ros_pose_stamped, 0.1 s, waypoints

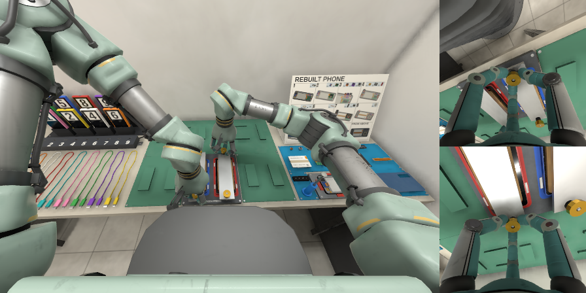R 505 -17 50, 0 0 -100, 72 70 0, 20, tips 0 -18 146, 16 8 145, -15 9 145. L 311 78 50, 0 0 -100, -12 99 0, 19, tips 0 19 146, 16 -8 146, -15 -8 145. Base. Head 0 48. Camera 105 0 523, 67 0 -75, 0 -100 0
right_pose: {position: {x: 0.5051, y: -0.0172, z: 0.0503}, orientation: {x: 0.389, y: 0.921, z: 0.000, w: 0.002}}
right_gripper: {position: 0.0197}
right_thumb: {thumb_x: 0.0000, thumb_y: -0.0182, thumb_z: 0.1456}
right_index: {index_x: 0.0155, index_y: 0.0084, index_z: 0.1448}
right_middle: {middle_x: -0.0153, middle_y: 0.0089, middle_z: 0.1454}
left_pose: {position: {x: 0.3114, y: 0.0783, z: 0.0497}, orientation: {x: 0.061, y: -0.998, z: -0.002, w: 0.000}}
left_gripper: {position: 0.0195}
left_thumb: {thumb_x: 0.0000, thumb_y: 0.0188, thumb_z: 0.1461}
left_index: {index_x: 0.0156, index_y: -0.0082, index_z: 0.1460}
left_middle: {middle_x: -0.0145, middle_y: -0.0084, middle_z: 0.1447}
base: {forward: 0.0000, left: 0.0000, turn_left: 0.000}
head: {pan: -0.001, tilt: 0.837}

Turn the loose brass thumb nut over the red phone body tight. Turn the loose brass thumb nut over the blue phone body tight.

right_pose: {position: {x: 0.5043, y: -0.0176, z: 0.0514}, orientation: {x: 0.386, y: 0.922, z: 0.001, w: 0.003}}
right_gripper: {position: 0.0067}
right_thumb: {thumb_x: 0.0000, thumb_y: -0.0187, thumb_z: 0.1457}
right_index: {index_x: 0.0155, index_y: 0.0089, index_z: 0.1449}
right_middle: {middle_x: -0.0153, middle_y: 0.0095, middle_z: 0.1454}
left_pose: {position: {x: 0.3126, y: 0.0783, z: 0.0509}, orientation: {x: 0.065, y: -0.998, z: -0.002, w: -0.001}}
left_gripper: {position: 0.0189}
left_thumb: {thumb_x: 0.0000, thumb_y: 0.0203, thumb_z: 0.1461}
left_index: {index_x: 0.0162, index_y: -0.0088, index_z: 0.1466}
left_middle: {middle_x: -0.0151, middle_y: -0.0089, middle_z: 0.1452}
base: {forward: 0.0004, left: 0.0003, turn_left: 0.000}
head: {pan: 0.007, tilt: 0.834}
